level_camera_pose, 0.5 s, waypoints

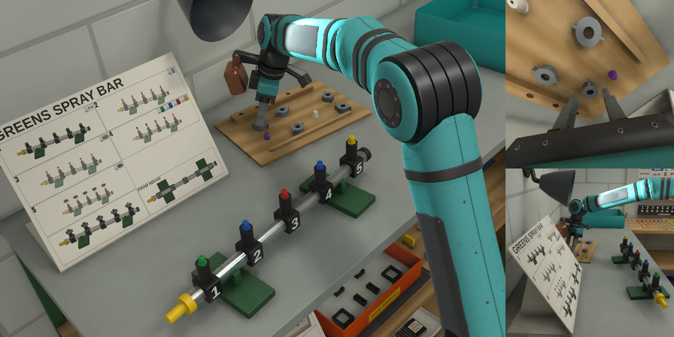R -56 736 1164, -28 96 3, -11 0 -99, 45. Base. Camera 782, -6 61 79, 99 10 0
R486684541472596503489500401045 B500500500

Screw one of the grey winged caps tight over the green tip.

R486689541
